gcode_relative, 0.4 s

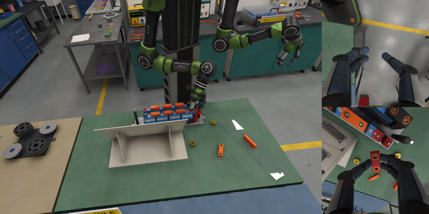R 299 -151 157, 1 0 -100, -26 97 0, 14, tips 0 -15 145, 12 16 147, -12 17 146. L 338 441 266, 0 0 -100, 31 95 0, 29, tips 0 24 145, 12 -22 146, -12 -22 146. Base. Camera 862 -603 859, -67 28 -69, 45 89 -7

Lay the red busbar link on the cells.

T1 G91 G1 X-15.3 Y3.6 Z5.6 A0.0 B0.2 C16.6 S0.3
